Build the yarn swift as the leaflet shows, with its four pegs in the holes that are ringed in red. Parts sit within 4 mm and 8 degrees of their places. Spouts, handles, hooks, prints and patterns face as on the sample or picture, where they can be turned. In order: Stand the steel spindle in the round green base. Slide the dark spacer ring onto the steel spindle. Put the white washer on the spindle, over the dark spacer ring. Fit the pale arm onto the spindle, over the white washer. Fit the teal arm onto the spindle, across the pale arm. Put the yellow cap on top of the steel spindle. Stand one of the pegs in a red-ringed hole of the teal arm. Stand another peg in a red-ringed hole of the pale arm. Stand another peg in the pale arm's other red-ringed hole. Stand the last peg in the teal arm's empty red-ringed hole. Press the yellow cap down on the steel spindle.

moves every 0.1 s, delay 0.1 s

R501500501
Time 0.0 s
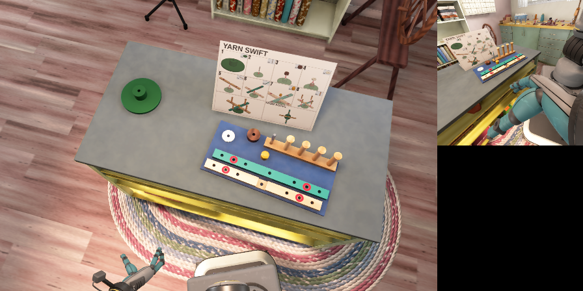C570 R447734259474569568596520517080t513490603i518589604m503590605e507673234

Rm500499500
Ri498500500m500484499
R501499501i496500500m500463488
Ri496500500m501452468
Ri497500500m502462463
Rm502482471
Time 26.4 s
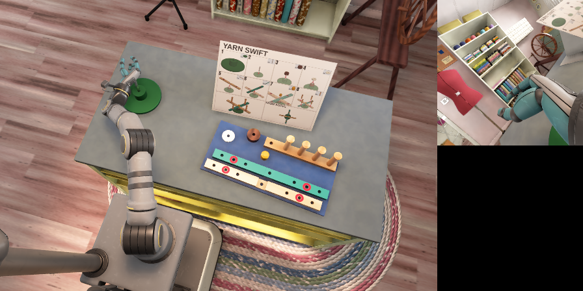C570 R410759438465500593593500535012t513522605i512556605m506537562e441716334

R501512500
R501512499
R501510499
R501507500
R501504500
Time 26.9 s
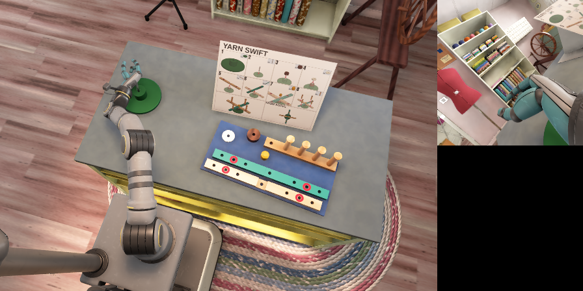C570 R410764438465501594594500535012t513522605i512556605m506537562e440720335

hold
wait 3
R501500500
R501497500
R503491498
R506485496501502500500
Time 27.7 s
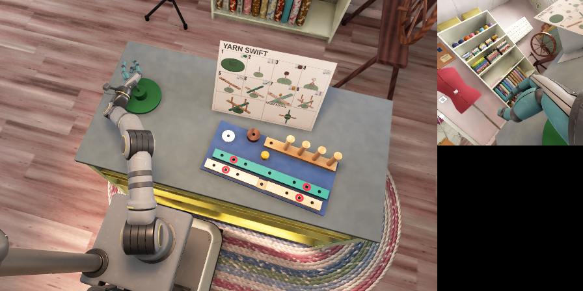C570 R410763438465501593594500535012t513522605i512556605m506537562e440719335

R514482490499504500500
R522483484497507499500
R534490476495511499500
R543497470494514498500t500499500i500502500
R550504465493516498500t500493500i500508500
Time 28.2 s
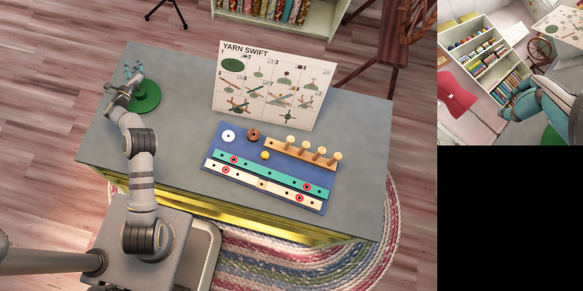C570 R418758432473505596596500528012t513522605i512556605m506537562e445710332

R554508462492518499500t500487500i500513500
R556510461491519499500t500483500i500517500
R557510461490519500500t500484500i500515500
R557511461490519500500
R557510460491519501500e521486489
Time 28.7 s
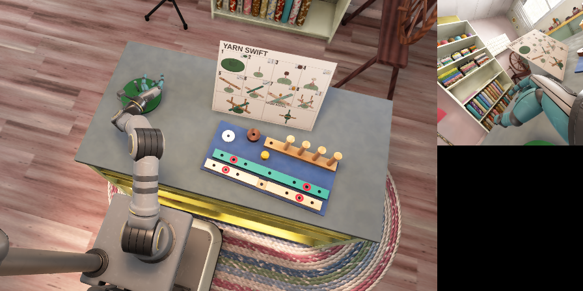C570 R438761419494515599600500506036t513506605i512573606m506537562e451703329

R557511460491519501500
R557511461491519501500
R557511461490519502500
R557511462491519502500
R557510461491519503500
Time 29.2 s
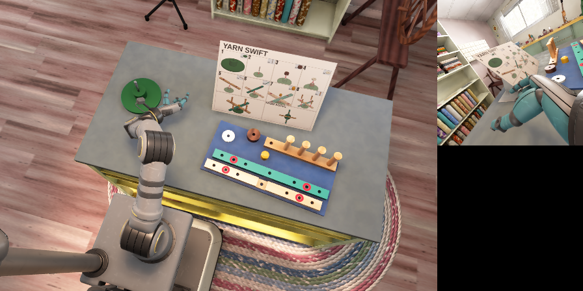C570 R464766403521529593598500478044t513500605i512578606m506537562e461696323

R557510462491519503500
R557511462491519504500
R557511462492519504500
R557511462492519505500e521495486
R557510462492519505500
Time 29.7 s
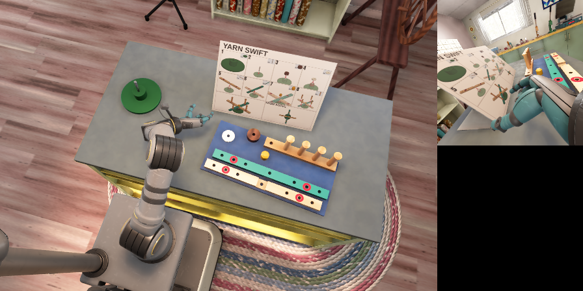C570 R488771387542541581589500454044t513500605i512578606m506537562e468693318

R558510462492518505500
R557511463493518506500
R555512465493517506500
R552513469494516506500
R544513475495514504500
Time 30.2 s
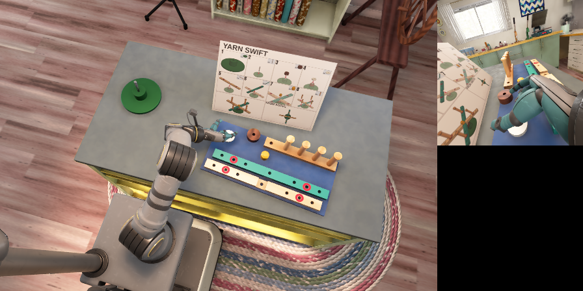C570 R510776374556551565576500435044t513500605i512578606m506537562e474692314

R536512481497511503500
R524510489498507502500
R514507495
R506505499
R503502500
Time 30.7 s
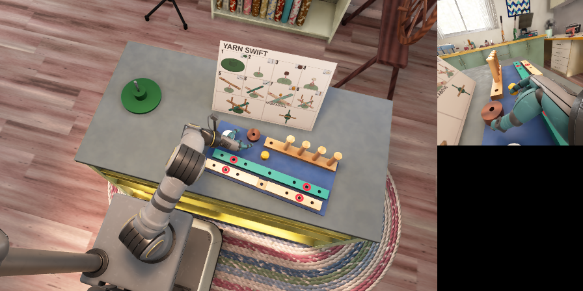C570 R524781366562557554566500425044t513500605i512578606m506537562e479694312

hold
hold
hold
R503503502
R507507505
R513514510
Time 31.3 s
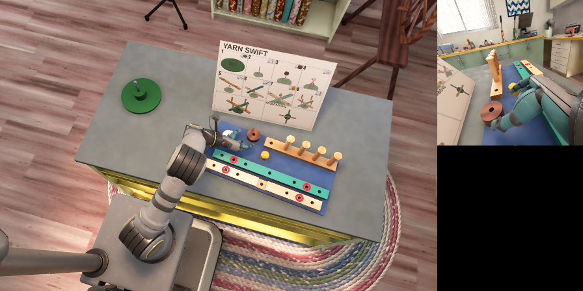C570 R525781366562557554565500424044t513500605i512578606m506537562e480695313

R517519514499500501500e511523509
R518521515
R517519514
R512513510
R508508506
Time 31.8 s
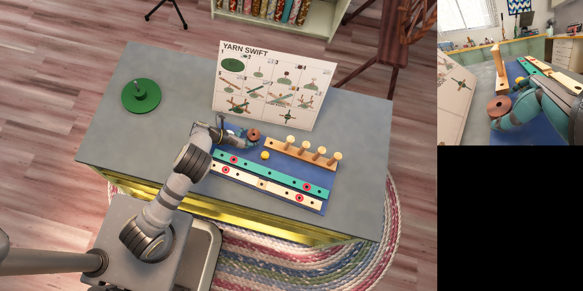C570 R531789372562558553565500424044t513500605i512578606m506537562e484704317

R504504503
hold
hold
Ri500499500
Rt500503500i500496500
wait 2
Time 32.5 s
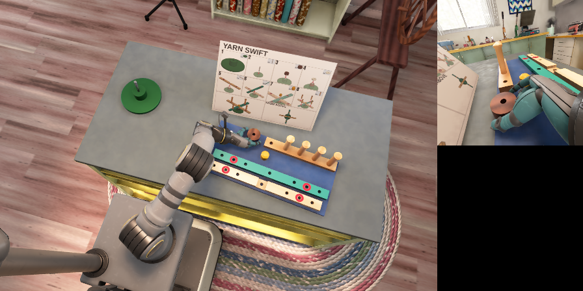C570 R533791373562558553565500424042t513501605i512576606m506537562e484705317

Rt500502500i500497500
Rt500502500i500497500
Ri500496500
Rt500502500i500496500
Ri500496500
Rt500502500i500496500
Ri500496500
Rt500498500i501500500
Rt500502500i501496500
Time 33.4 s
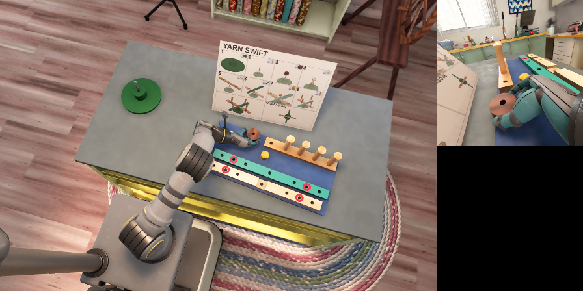C570 R533791373562558553565500424034t513506605i512568606m506537562e484705317

Rt500507500i501492499m500500497
Rt501510500i501489499
hold
Rt501512499i501489498m500500497
Rt500512499
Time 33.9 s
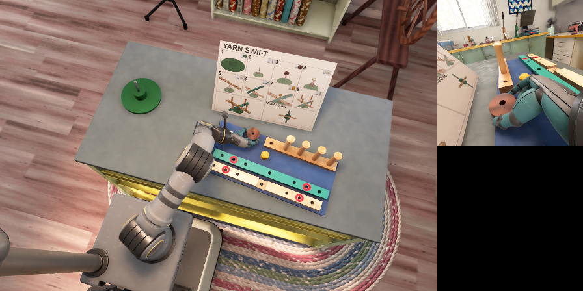C570 R533791373562558553565500424032t513506605i513565605m506537559e484705317

Rm500500497
Rm500500497
hold
hold
R500498500m500500498
R500495500
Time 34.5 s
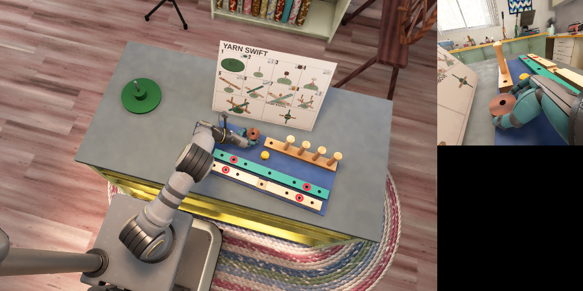C570 R533791373562558553565500424032t513506605i513565605m506537555e484705317

R500490500
R500486500
R497481501
R493478503500498500500
R483477507500495500500
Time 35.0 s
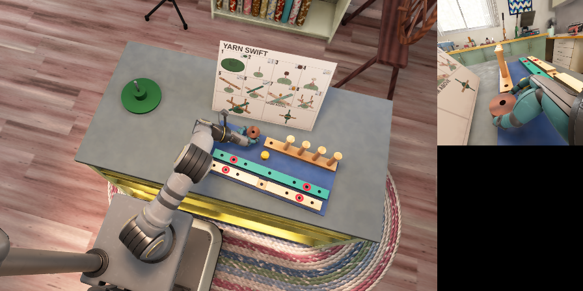C570 R532785373562558554566500425032t512506605i513565605m506537554e483701315

R473478511500492500500
R459480517500488500500
R449482521500485500500
R441484524500483500500
R438485525500482500500e482487501
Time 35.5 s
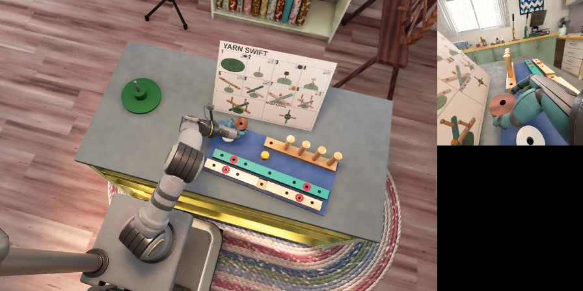C570 R515777380552558563577500436032t512506605i513565605m506537554e476694314

R437485526501482500500e483489501
R437485526501481500500e483490502
R437486525500481500500e483491502
R437485526500480500500
R437485526500479500500t501512500i500490499m500501499
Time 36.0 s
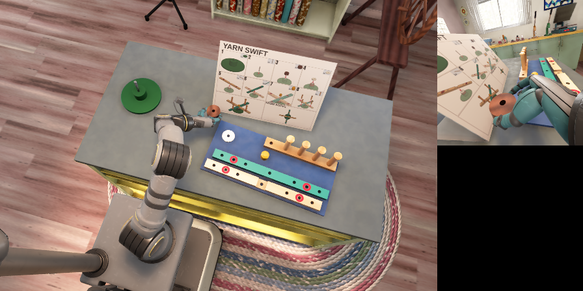C570 R489771390534558574591500459032t512506605i513565605m506537554e469690315

R437485526500479500500
R438484526500478500500
R438484526500478500500
R438484526500478500500
R438484527500478500500
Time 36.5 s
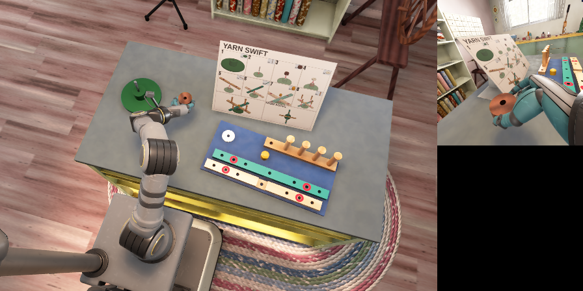C570 R462765400510558581599500488032t513507605i512566605m506538553e462687315

R438484527500478500500e490501504
R438485527500478501500
R438486527500478501500
R439488527501479501500
R442492526501481500500
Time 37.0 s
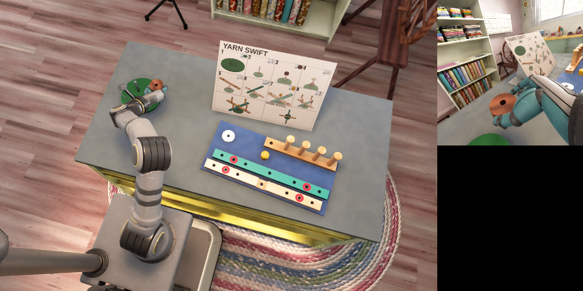C570 R438759410488558581599500515032t513507605i512566605m506538553e458688317

R448497523501483500500
R459502518500487500500
R471506513500491500500
R484508507
R493507503
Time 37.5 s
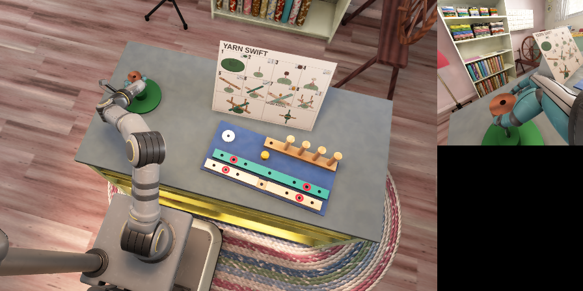C570 R418760418472558577594500535032t513507605i512566605m506538553e453693323

R498504501
hold
hold
Rt500510499i502489498
hold
hold
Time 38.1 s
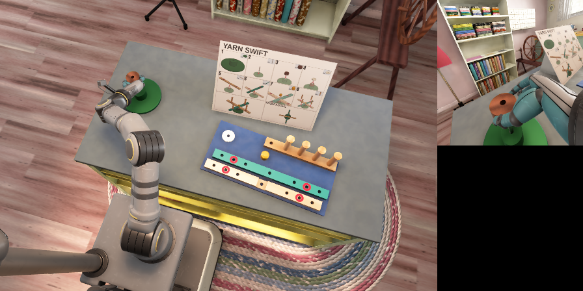C570 R417761418471557577594500535032t513507605i512566605m506538553e452694323

hold
R501501500
R501503500
R501505500501499501500
R501506500
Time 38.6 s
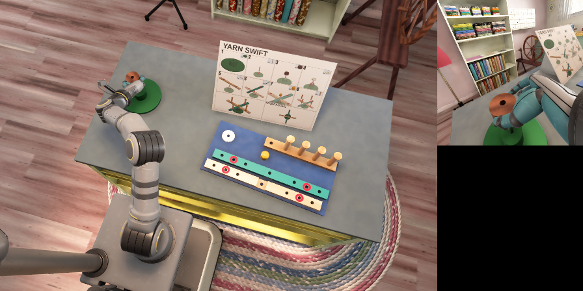C570 R417761418471557577594500535033t512506605i513565605m506538553e452694323

R502507500
R502508500
R501512500
R501516500
R500521500e501514509
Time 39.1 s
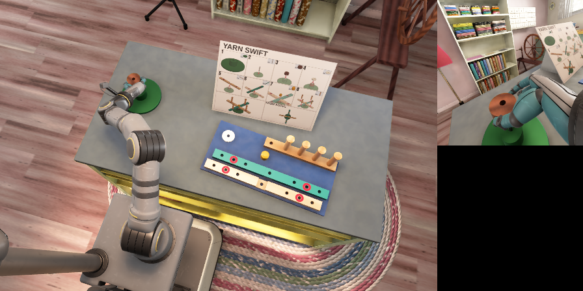C570 R418765418470557577593500536033t512506605i513565605m506538553e452697325

R501525499
R501526499
R501527500
R501524500
R500521500t501509500i500493500
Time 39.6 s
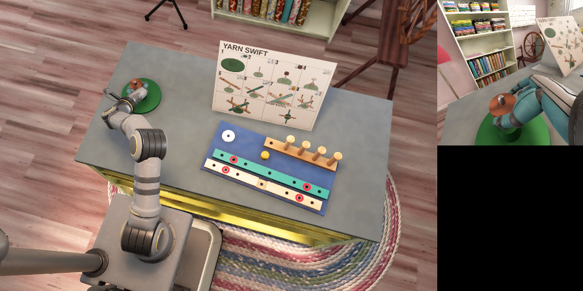C570 R418776418470557577593500536033t512506605i513565605m506538553e452703329

R501514500t500503500i500498500
R501509500t500499500i500501500
Rt500498500
Rt500498500i500501500
Rt500498500i500502500
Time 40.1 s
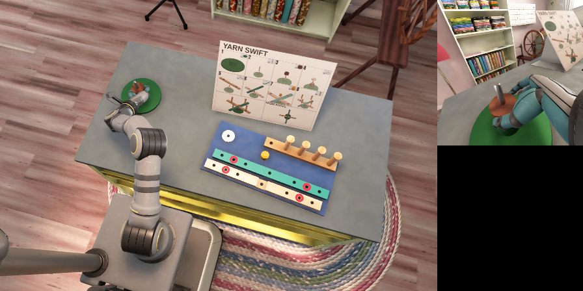C570 R418781418470557577593500536036t512504605i513567605m506538553e452706330

R500500499t500495500i500508500m500500501
Rt500494500i500510500m500499504
Rt500497500m500500505
Rt500501500m500500505
Rm500500505
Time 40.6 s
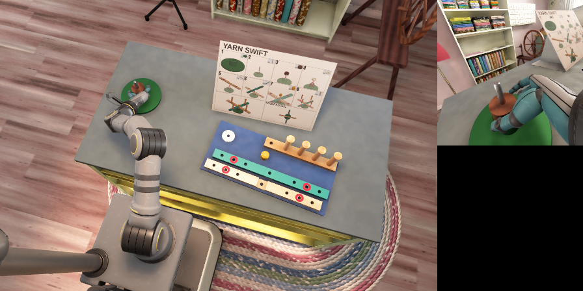C570 R418781418470557577593500536046t512499605i513576605m506538557e451706330

Rm500499504
Rm500499504
R501499499
R502497497
R503495494
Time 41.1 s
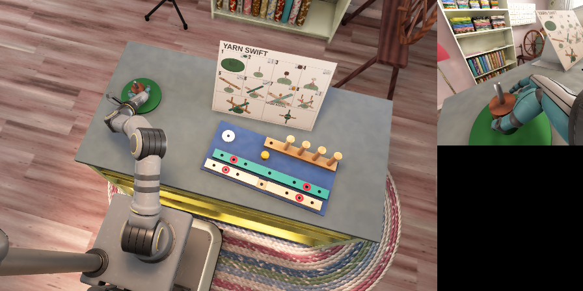C570 R418781418470557577593500536043t512501605i513577605m506537562e451706330

R505491489
R508487484500501500500
R512485478500502500500
R519485474500505500500
R528488470500508500500
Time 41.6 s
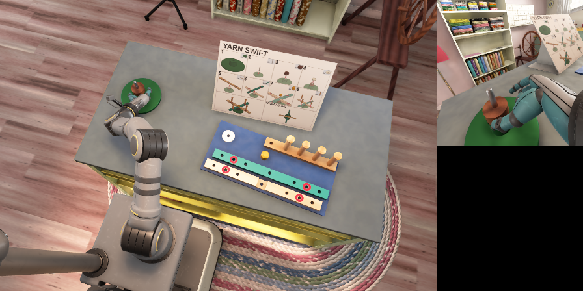C570 R421776411472557577594500534043t512501605i513577605m506537562e454699326

R537493468500512500500t500501500i500497500
R546498465500515500500t500506500i500493500m500500499e514485486
R552502464500518500500t500501500i499500500m499500500
R556504463499520500500
R558506463499521500500i500504500
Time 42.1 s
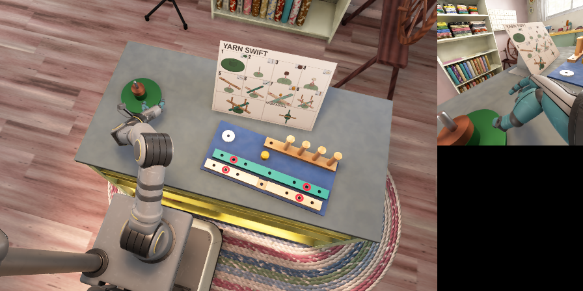C570 R437775399486556581598500517039t512504605i513574605m505537562e458693321

R560506463499522499500
R560506464500522499500m501500500
R560505464500522499500
R559506464500522500500e516496490
R559506464499522500500e517497489
